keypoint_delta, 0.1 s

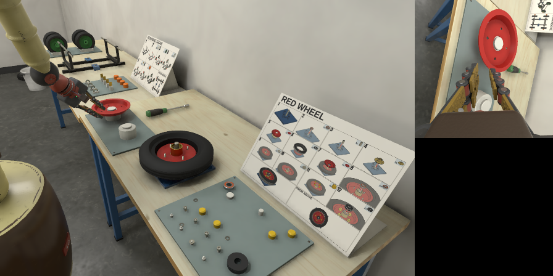R -428 516 1055, 30 75 59, 46 -66 60, 22. Base. Camera 612, 1 52 86, 100 -3 0

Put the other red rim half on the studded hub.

R473507514507494505498491507 B500500500
